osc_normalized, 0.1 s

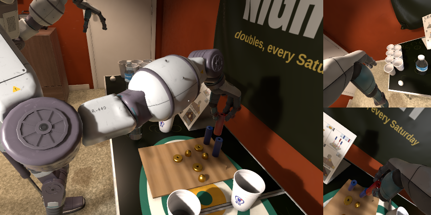R 743 -310 217, 2 0 -100, 100 5 2, 20, tips 22 38 153, 33 79 154, 9 78 154. L 313 581 374, 2 2 -100, -87 -50 -3, 119, tips 21 14 152, 30 -130 154, 6 -130 154. Base. Camera 333 -846 624, 26 81 -52, 96 -28 5

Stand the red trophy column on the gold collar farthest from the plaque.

[-0.041, 0.181, 0.030, -0.001, -0.003, 0.013, 0.92, 0.000, 0.000, 0.000, 0.000, 0.000, 0.000, 0.000, 0.000, 0.000, 0.000, 0.000, 0.000, 0.000, 0.000, 0.000, -1.00, 0.000, 0.000, 0.000, 0.000, 0.000, 0.000, 0.000, 0.000, 0.000, 0.000, 0.000, 0.000]
